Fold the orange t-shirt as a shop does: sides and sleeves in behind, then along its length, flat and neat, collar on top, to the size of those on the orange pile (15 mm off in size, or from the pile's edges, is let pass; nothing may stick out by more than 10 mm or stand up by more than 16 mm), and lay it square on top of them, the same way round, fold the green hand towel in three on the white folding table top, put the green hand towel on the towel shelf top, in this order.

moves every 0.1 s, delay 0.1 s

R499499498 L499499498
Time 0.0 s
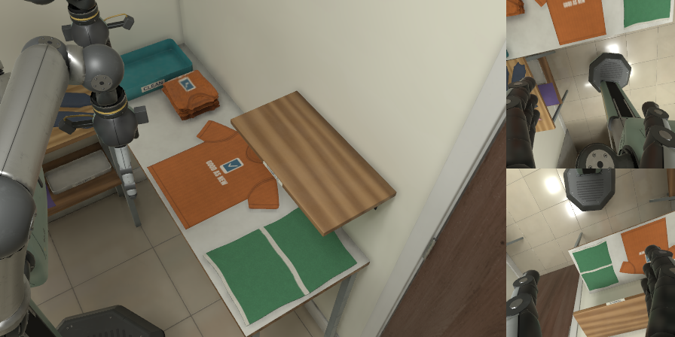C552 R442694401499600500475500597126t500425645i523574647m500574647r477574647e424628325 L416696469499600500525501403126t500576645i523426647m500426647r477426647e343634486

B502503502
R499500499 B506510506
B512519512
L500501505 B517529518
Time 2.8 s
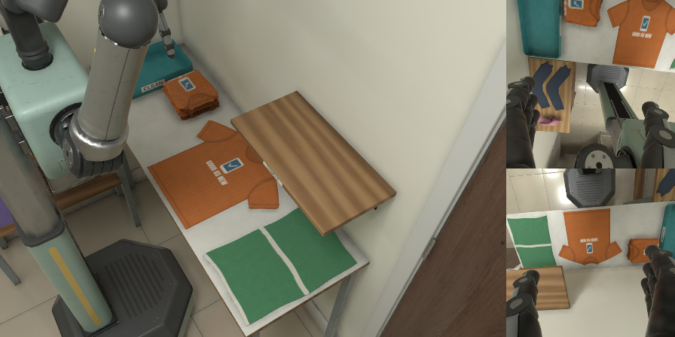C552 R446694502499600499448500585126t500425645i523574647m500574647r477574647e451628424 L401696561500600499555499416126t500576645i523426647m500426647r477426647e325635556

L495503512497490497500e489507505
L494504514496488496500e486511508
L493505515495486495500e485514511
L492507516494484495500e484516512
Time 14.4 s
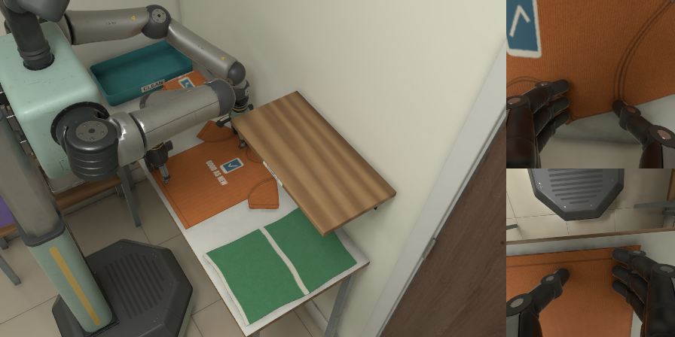C552 R426841508499600502449498586052t500464645i523534646m500534646r477534646e480725478 L495841549502600498449503586053t500536645i523465646m500465646r477466647e433725560

R499502499 L499502499
R499502500 L499502499
R500502500 L499502499
R499502499 L499502499
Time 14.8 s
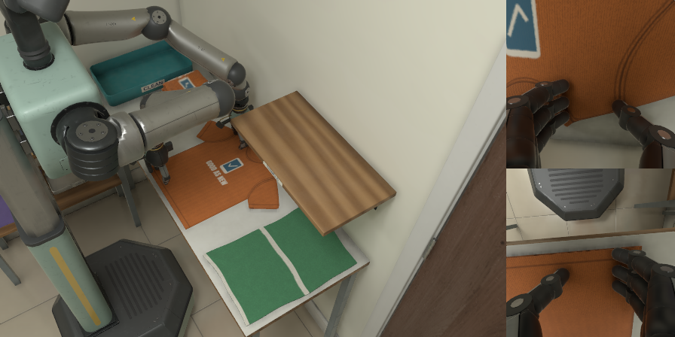C552 R426842508499600502449498586053t500464645i523534646m500534646r477534646e480726478 L495842548502600498449503586053t500536645i523465646m500465646r477466647e433726559

R499502499 L499502499
R499501499 L499502499
R500502499
R500502499 L499502500
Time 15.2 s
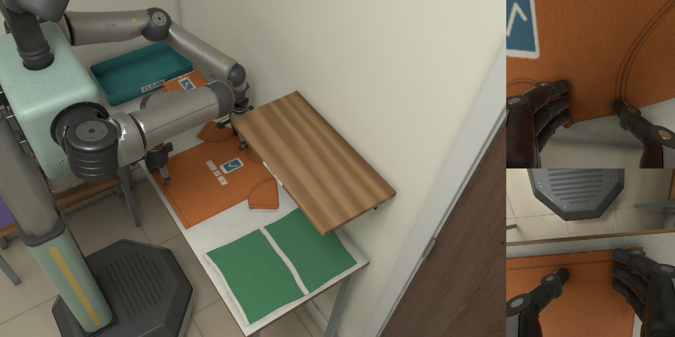C552 R426843508499600502449498586053t500464645i523534646m500534646r477534646e480727478 L495843548502600498449503586053t500536645i523465646m500465646r477466647e433727559

R500502500
hold
Lt500500501
hold
L499503499
hold
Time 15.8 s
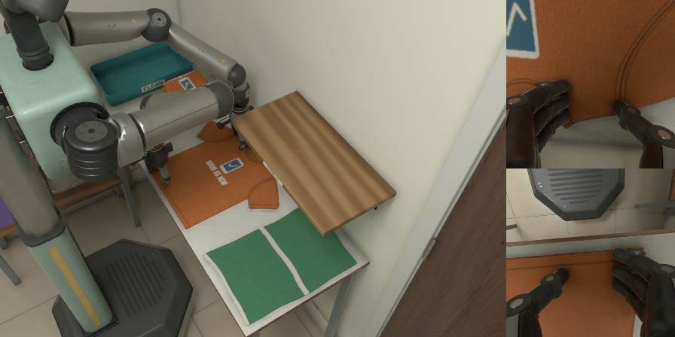C552 R426843508499600502449498586053t500464645i523534646m500534646r477534646e480727478 L495843548501600498449502586053t500536645i523465646m500465646r477466647e433727558

L499502500
hold
Rt500499501
Ri500500501
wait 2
R500502499t500503500i500497500m500497500r500497500 Lt500496500i500503500m500503500r500504500
Rt500505500i500495500m500495500r500495500 Lt500495500i500505500m500505500r500505500
R500501499t500505500 Lt500495500r500505500
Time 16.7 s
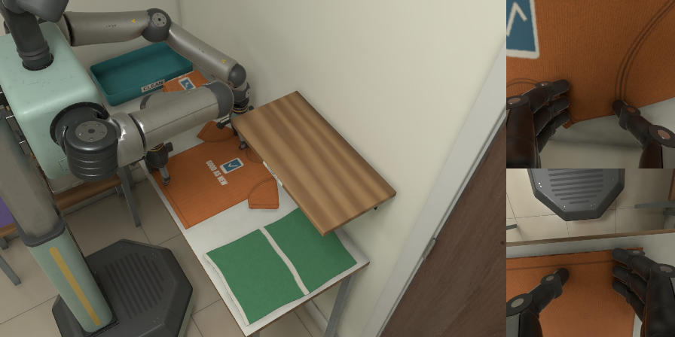C552 R426843508499600502449498586052t500464645i523534647m500534646r477534646e480727478 L495842548501600498449502586052t500536645i523466646m500466646r477466647e433727558

Rt500505500i500495500m500495500r500495500 Lt500495500i500505500m500505500r500505500
Rt500505500i500495500m500495500r500495500 Lt500495500i500505500m500505500r500505500
Rt500505500i500494500m500495500r500495500 Lt500495500i500505500m500505500r500505500
R499502499t500506500i500495500m500495500r500495500 Lt500495500i500505500m500505500r500505500
